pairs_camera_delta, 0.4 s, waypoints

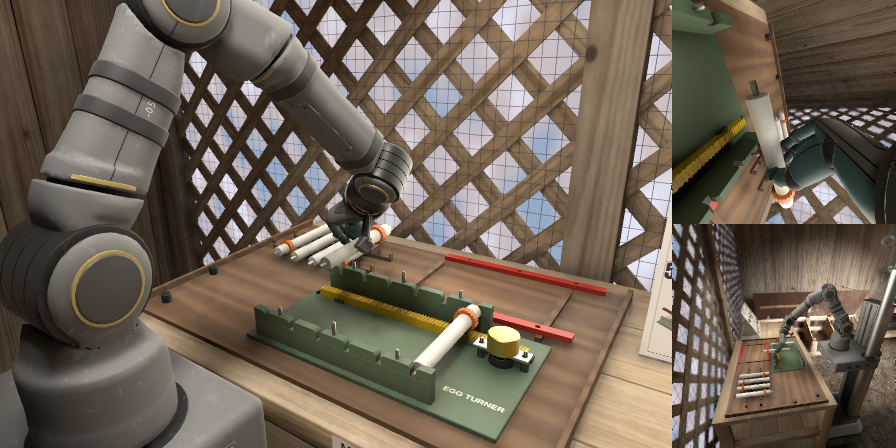R 36 31 847, 35 59 73, -79 -23 57, 16, tips 12 24 105, 18 53 106, 3 53 105. Base. Camera 1300, -4 -94 -34

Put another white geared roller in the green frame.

position x=+57 y=+29 z=-114 rotation rx=-1.7 ry=+0.7 rz=-1.8 grip=-15 thumb thumb_x=+2 thumb_y=+14 thumb_z=-4 index index_x=-1 index_y=-12 index_z=-4 middle middle_x=+1 middle_y=-2 middle_z=-1
